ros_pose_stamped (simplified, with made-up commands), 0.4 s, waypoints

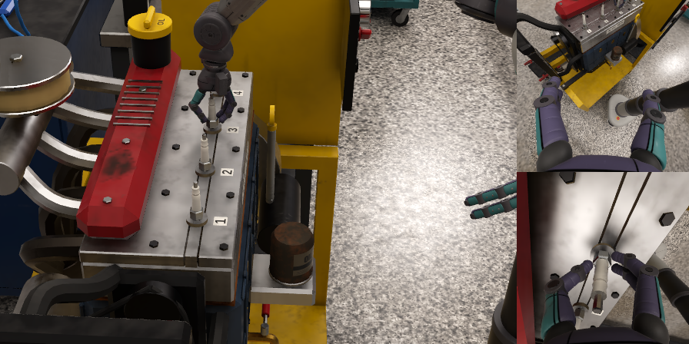R 240 -537 25, 3 -5 -100, -94 34 -5, 19, tips 0 -16 94, 8 14 96, -8 14 96. L 327 62 253, -2 -76 -65, -100 2 1, 83, tips 0 50 96, 8 -49 97, -8 -49 97. Camera 1011 414 789, -55 -60 -58, -74 67 1
right_pose: {position: {x: 0.2396, y: -0.5369, z: 0.0252}, orientation: {x: 0.575, y: -0.818, z: 0.028, w: 0.000}}
right_gripper: {position: 0.0190}
right_thumb: {thumb_x: 0.0000, thumb_y: -0.0162, thumb_z: 0.0941}
right_index: {index_x: 0.0076, index_y: 0.0144, index_z: 0.0959}
right_middle: {middle_x: -0.0076, middle_y: 0.0138, middle_z: 0.0958}
left_pose: {position: {x: 0.3267, y: 0.0619, z: 0.2532}, orientation: {x: 0.637, y: -0.646, z: 0.289, w: 0.305}}
left_gripper: {position: 0.0832}
left_thumb: {thumb_x: 0.0000, thumb_y: 0.0500, thumb_z: 0.0960}
left_index: {index_x: 0.0076, index_y: -0.0494, index_z: 0.0967}
left_middle: {middle_x: -0.0076, middle_y: -0.0494, middle_z: 0.0967}

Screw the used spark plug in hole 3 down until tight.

right_pose: {position: {x: 0.2375, y: -0.5310, z: 0.0858}, orientation: {x: 0.574, y: -0.815, z: 0.074, w: 0.005}}
right_gripper: {position: 0.0277}
right_thumb: {thumb_x: 0.0000, thumb_y: -0.0211, thumb_z: 0.0960}
right_index: {index_x: 0.0076, index_y: 0.0206, index_z: 0.0969}
right_middle: {middle_x: -0.0076, middle_y: 0.0205, middle_z: 0.0968}
left_pose: {position: {x: 0.3265, y: 0.0621, z: 0.2533}, orientation: {x: 0.637, y: -0.646, z: 0.289, w: 0.304}}
